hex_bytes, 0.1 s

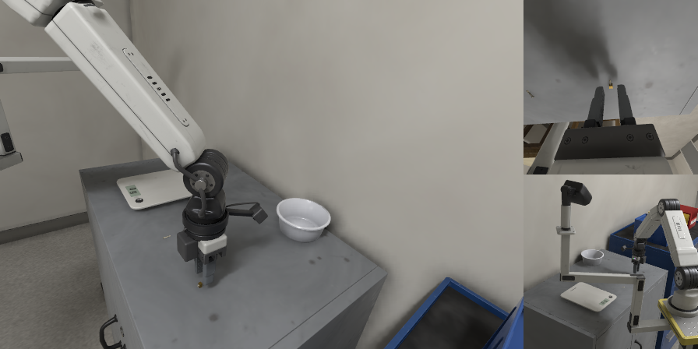R -59 356 337, 0 100 0, 62 0 -78, 19. Camera 389, 5 43 90, 99 -11 0

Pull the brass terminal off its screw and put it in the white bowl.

80080081A800800800B76
